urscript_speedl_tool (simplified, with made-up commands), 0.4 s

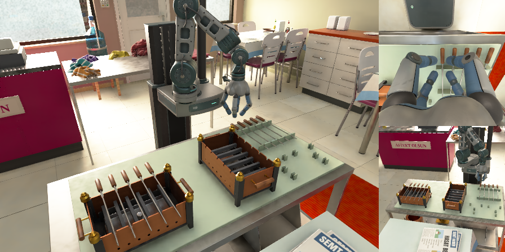R 200 510 1043, 0 100 0, 96 0 -29, 36, tips 0 -27 157, 27 0 158, 0 28 157, -27 0 157. Base. Camera 623, -2 49 87, 100 3 0

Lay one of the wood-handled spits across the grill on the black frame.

speedl(in_tool([0.004, 0.000, 0.030, 0.01, 0.00, -0.03]), a=5)
rq_move(198)
set_thumb([0.000, 0.000, 0.000])
set_index([0.000, 0.000, 0.000])
set_middle([0.000, 0.000, 0.000])
set_ring([0.000, 0.000, 0.000])
set_base([0.000, 0.000, 0.000])
